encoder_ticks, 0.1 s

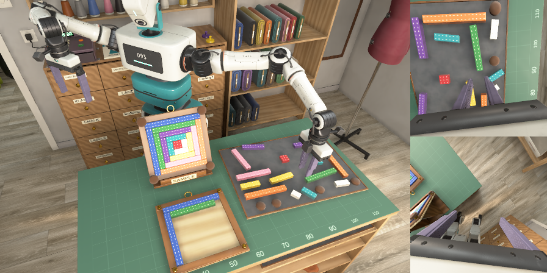R joints 126 30 -99 94 -59 97 -116, 424 -117 343, 0 0 -100, 0 -100 0, 128. L joints 68 113 -94 67 -71 72 -89, 125 762 87, 1 -1 -100, 64 77 0, 35. Torso joints 391. Base. Camera 962 762 939, -64 -36 -68, -49 87 0
3477,2384,922,3119,1381,3148,731,128,2819,3339,982,2813,1238,2863,1031,35,391,0,0,2048

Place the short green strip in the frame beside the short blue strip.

3476,2384,921,3120,1380,3147,731,128,2857,3309,915,2668,1278,2870,908,35,392,0,0,2048
